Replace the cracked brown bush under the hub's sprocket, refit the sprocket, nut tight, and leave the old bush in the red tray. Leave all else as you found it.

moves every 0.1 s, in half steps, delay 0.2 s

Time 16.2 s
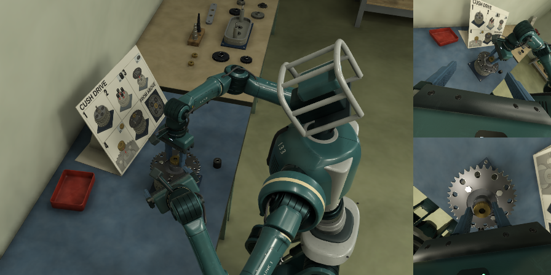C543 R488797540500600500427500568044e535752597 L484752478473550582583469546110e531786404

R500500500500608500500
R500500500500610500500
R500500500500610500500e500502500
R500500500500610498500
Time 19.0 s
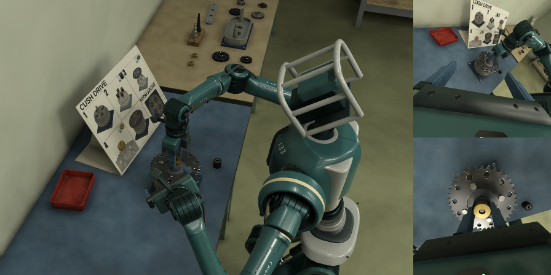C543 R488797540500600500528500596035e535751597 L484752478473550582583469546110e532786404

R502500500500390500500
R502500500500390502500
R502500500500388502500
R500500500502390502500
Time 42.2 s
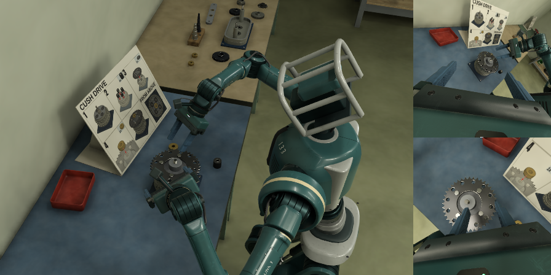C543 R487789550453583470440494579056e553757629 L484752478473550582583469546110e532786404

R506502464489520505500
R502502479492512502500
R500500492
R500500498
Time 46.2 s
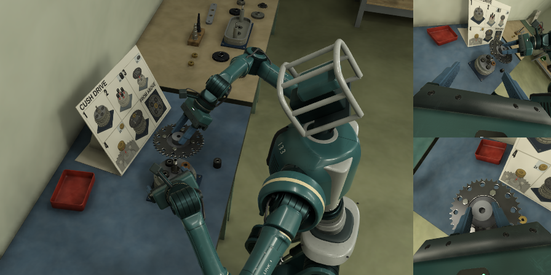C543 R489779552445579472455500589043e555754631 L484756484474554580585473545095e531783403

R512494557e544508531 L506534544489506505500e467498519
R513496567e550510532 L506540554487508505488e439536546
R517496586e563510535 L510552572480510504500
R520496598e574510537 L518558580477510507485
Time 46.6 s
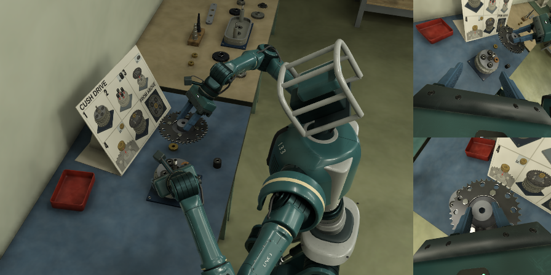C543 R492779568445579472455500589043e566756640 L484765496477562575588481543083e529774402

R520494600500502502500 L522560579477510507500
R519496596 L524562572479510507486
R518496590 L525562568479512507500
R516494574 L522550554481510506493
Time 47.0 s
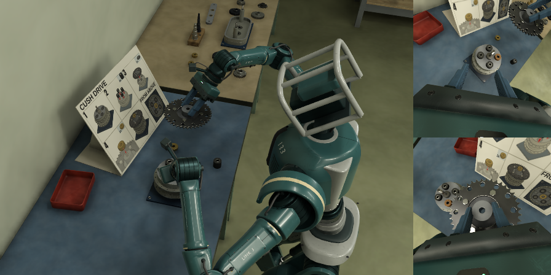C543 R495779588445579472455500589043e581759648 L487778513480573565592491538059e513782418

R511494551 L516534537486506503500
R506494525 L510518518494504501500
L503506505498502500500
R502494500 L502500500
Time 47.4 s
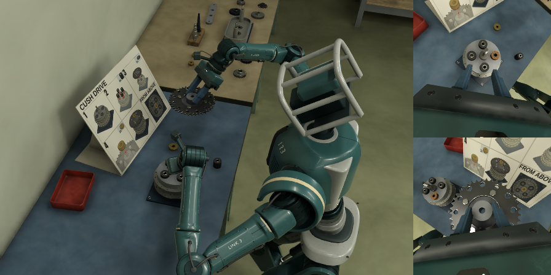C543 R498780604445579472455500589043e592761651 L492789525481581556595499532044e504786432

hold
hold
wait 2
R502492500
hold
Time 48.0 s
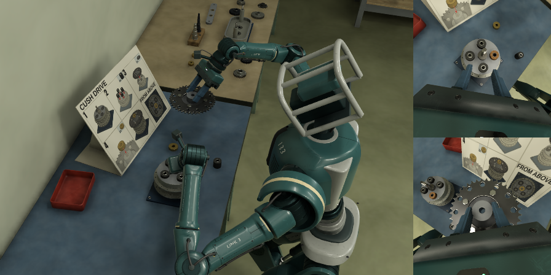C543 R498780605445579473455500590043e593761651 L492790526482581555595500531044e503786433

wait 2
L500502502500492500500
L502504508500482500500
L501504514500474500500
L501506516500468502500
L500506516500464502500
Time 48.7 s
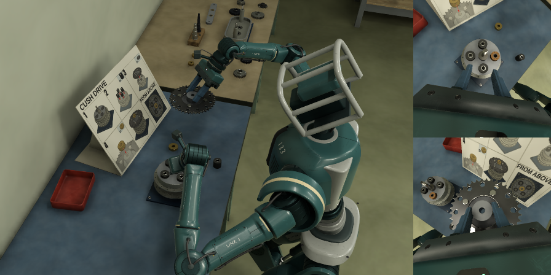C543 R498780605445579473455500590043e593761651 L492790527478581554593500538044e503786434

L502506518500462500500
L502508518500462500500
L501508516500462500500e481488545
L501508516500462500500e480470539
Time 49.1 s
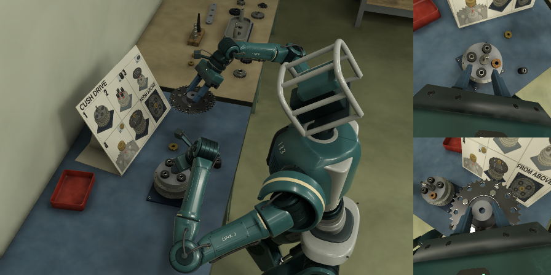C543 R498780605445579473455500590043e593761651 L492792531465581546580500561044e499786442

L501506516500464500497e480456537
L501506516500464500497e480450539
L503508516500462500500e484450547
L503506516500462500500e486450548
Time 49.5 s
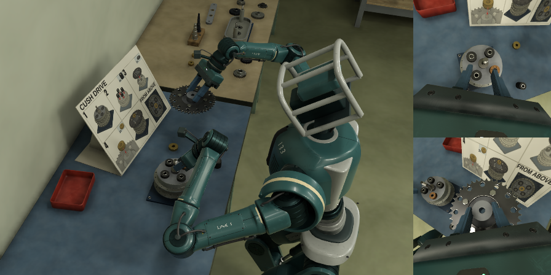C543 R498780605445579473455500590043e593761651 L492794535453581535559500581041e495781452

L503506514500464500500e490452545
R504494499 L503508514500464500500e495452550
L505508515500462500500e496448554
L505508515500462500500e499448551
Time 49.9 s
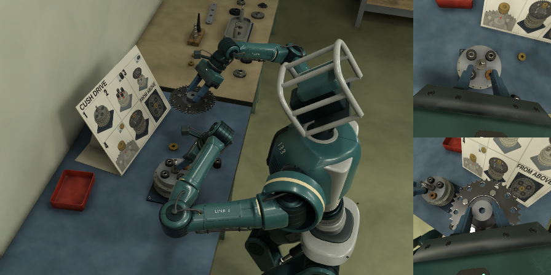C543 R498780605445579473455500590043e593761651 L492795538445581520534500594041e492770462

L505506515500464500500e503452551
L505504515500464500500e507452552
L507506513500464500500e508458547
L505506511500472500500e508470537
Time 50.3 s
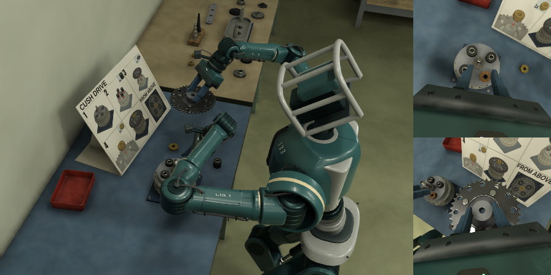C543 R498780606445579473455500590043e593761651 L493797542442581503506500600041e491759473

L504504507500480500500e508478527
L503502503500490500500
hold
hold
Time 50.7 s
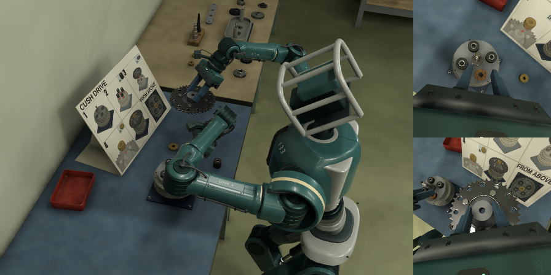C543 R498780605445579473455500590043e593761651 L494799544443582490484501599041e493752482

hold
L502512498e502490500
L503526497502502500500e502486498
L504530499e505482503
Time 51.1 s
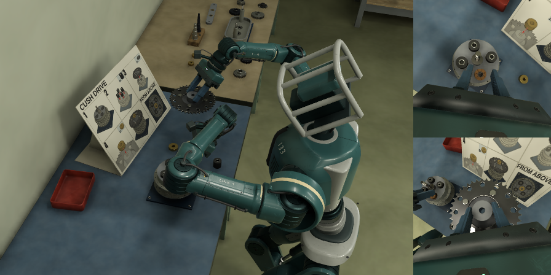C543 R498780605445579473455500590043e593761651 L494799545443581490483500599041e494751483

L502526500e505480505
L500516500e502490502
Le500498500
hold
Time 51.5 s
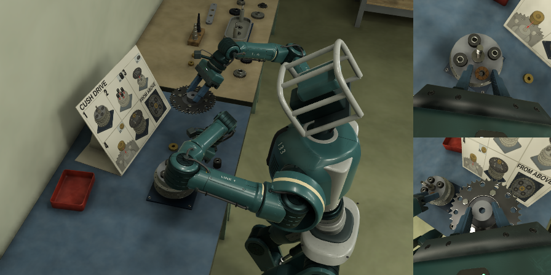C543 R498780605445579473455500589043e593761651 L495805545443582491484500599041e494747483

L500500498500500500460
hold
hold
L502500500
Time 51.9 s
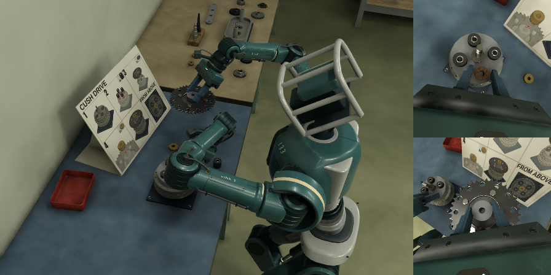C543 R498780605445579473455500590043e593761651 L494805545443582491484500599036e494747483

hold
hold
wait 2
L502488500e504484499
L502478500e508470500
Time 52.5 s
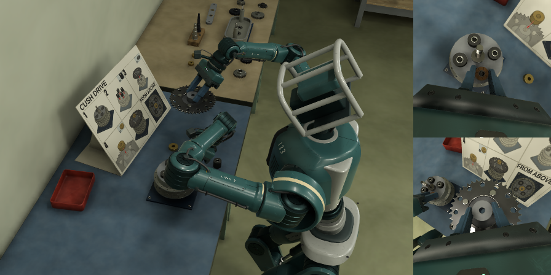C543 R498780605445579473455500590043e593761651 L494805545443581491484500599028e494747483

L502474498e507470496
L500470498e510466498
L500458498e518448498
R502494500 L498444498e519444492
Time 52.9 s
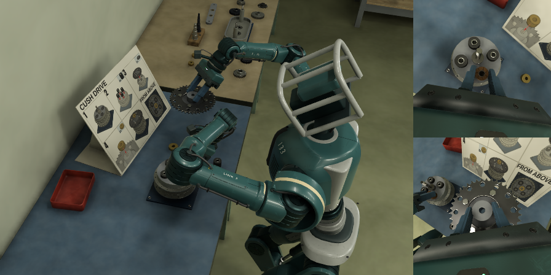C543 R498780605445579473455500590043e593761651 L495801545443582491484500599028e495742483

L483432496500502500500e513458477
L459430493500506502500
L433454486500510502500
L412480482500514502500
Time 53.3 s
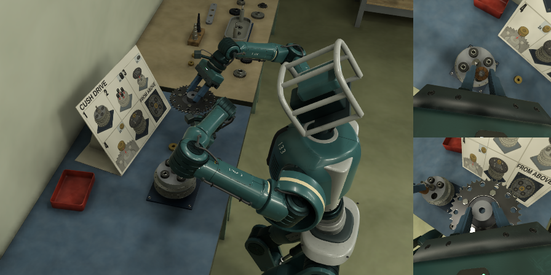C543 R498780605445579473455500590043e593761651 L492788544443582492485500599028e499732480

L404498480500516502500
L402502481500518502500
L404508482500518502500
L404514482500516502500
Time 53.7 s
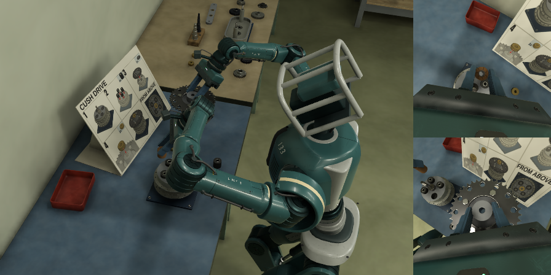C543 R498780605445579473455500590043e593761651 L472784540441581498496499600028e497733468

L406522482501516504500
L408528481501516504500
L410536481500516502500
L412542482500514502500
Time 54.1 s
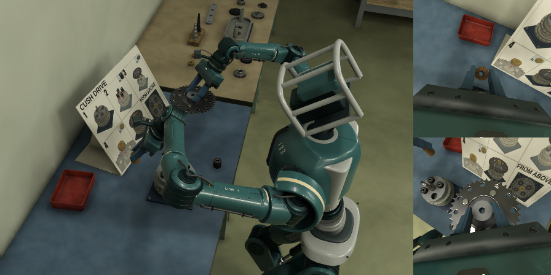C543 R498780605445579473455500590043e593761651 L451788536440580506508499600028e495739460

L413542484500514502500
L413542484500516502500
L413540484501516504500
L413540484501516504500
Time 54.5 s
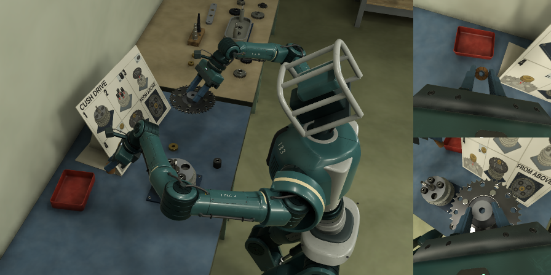C543 R498780605445579473455500590043e593761651 L431797532441580512520500598028e494747457

L417538487502514502500
L426536490502512502500
L447526491500510502500
L468514495500506502500
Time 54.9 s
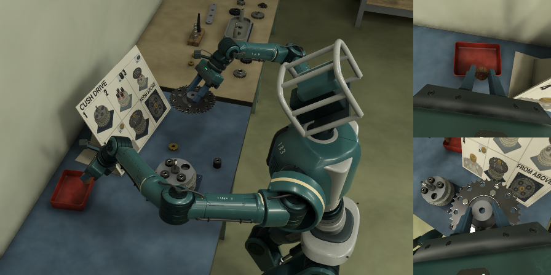C543 R498780605445579473455500590043e593761651 L412806529441579519530500595028e492755460

L488504501
L498502502
hold
hold
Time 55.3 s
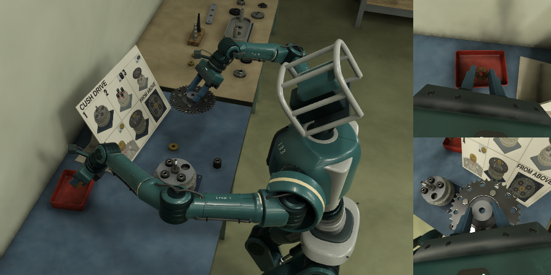C543 R498780605445579473455500590043e593761651 L406809528441578521534500594028e491759463

hold
hold
L502498500
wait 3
L493504504500502500500
L483514506
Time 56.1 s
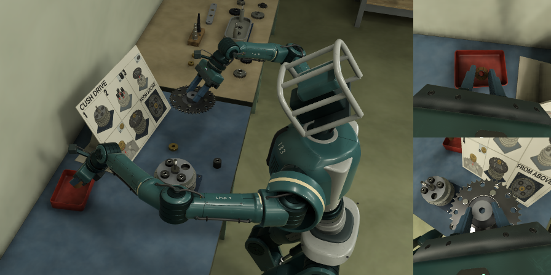C543 R498780605445579473455500590043e593761651 L406809528441578521534500594028e491760464

L475532509
L474542510
L483542506
L494530501
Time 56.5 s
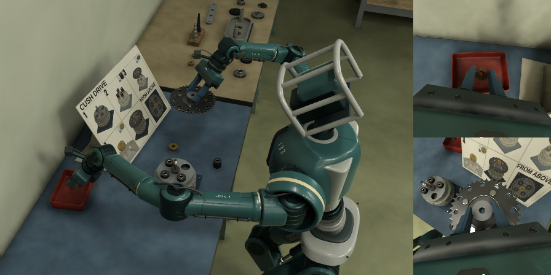C543 R498780605445579473455500590043e593761651 L402814529442579521535500594028e491762468

L502522500
L502516500500500500514
L502508500
hold
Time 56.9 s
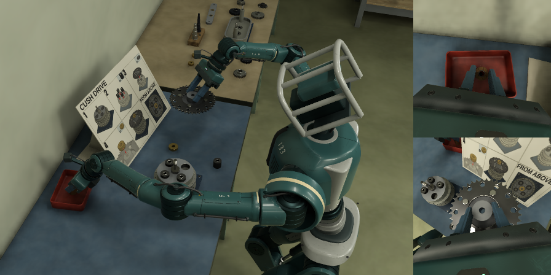C543 R498780605445579473455500589043e593761651 L400821530442578521535500594029e491767473

hold
L500500498
hold
hold
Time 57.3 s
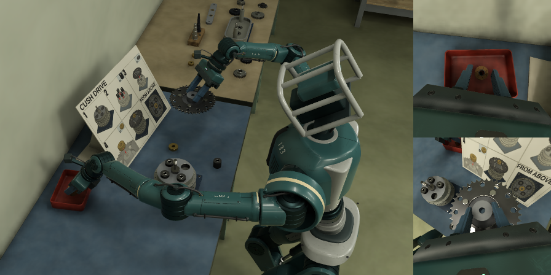C543 R498780605445579473455500590043e593761651 L400821530442578521535500594042e491768473

hold
L504486499
L508470498
L517444494
L530430497500502500500
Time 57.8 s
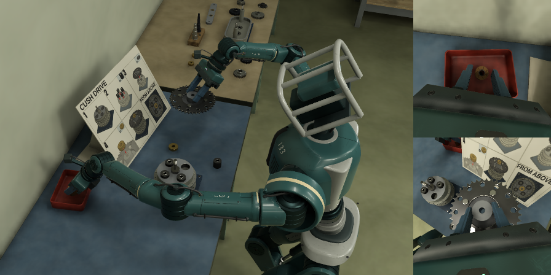C543 R498780605445579473455500590043e593761651 L400821530442578521535500594042e491767473

L554442513500504500500
L576466528500506498500e504464462
L588482536500508498500e505468468
L593490539500510498500
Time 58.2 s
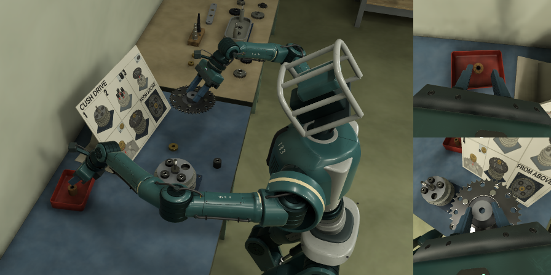C543 R498780605445579473455500589043e593761651 L408808531442578522536500593042e491759464

L593494541500510498500
L593494541500508498500
L593492541500508498500
L593492543500510498500
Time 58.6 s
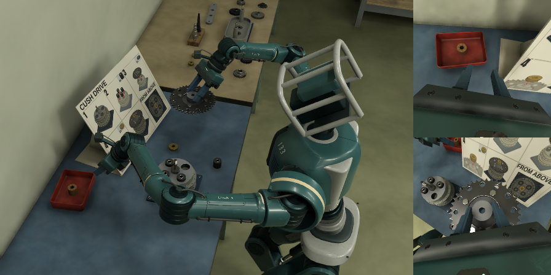C543 R498780605445579473455500589043e593761651 L427805539444579526542500591042e492754459

L593492543500510498500
L593492541500508498500e501482516
L593492539500508498500e501480524
L593492541500510498500
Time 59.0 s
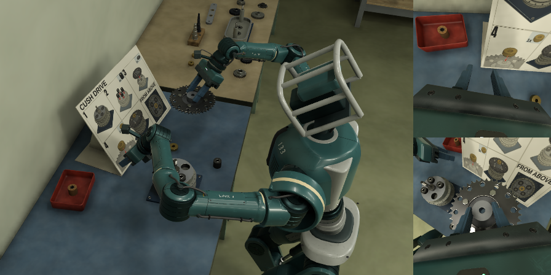C543 R498780605445579473455500590043e593761651 L448804549447579529548500588042e493751460

L591492541500508500500
L593494541500508498500
L595494539500510498500
L596496534500510498500e506486544
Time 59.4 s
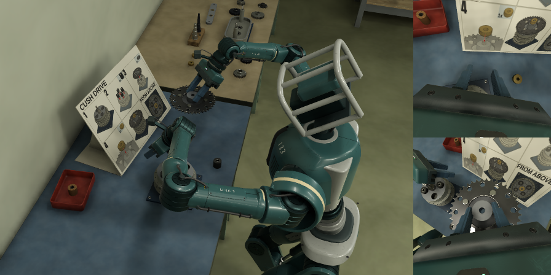C543 R498780605445579473455500589043e593761651 L468802558449580532554500584042e493748466

L599502529500508500500e506488546
L600506525500508500503e506492548
L598514519500510498500e508496547
L597518511500510498500
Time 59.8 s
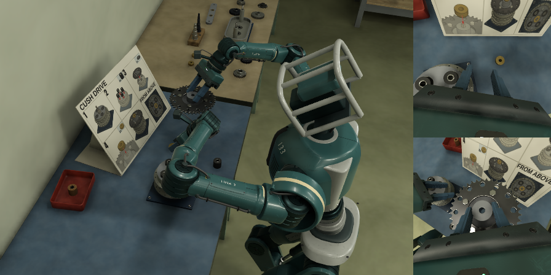C543 R498780605445579473455500590043e593761651 L489802566452580535559500581042e494745476

L599526503500508498500
L598530497500508498504
L591530494500508498500
L581528495500506500500e516510552
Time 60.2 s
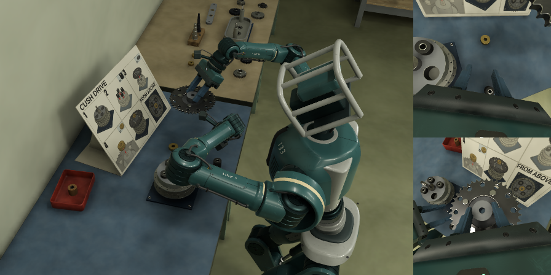C543 R498780605445579473455500590043e593761651 L511806569455581538564500576045e495746486

L561522497500504500500e516504544
L538512498500504500500
L518506496
hold
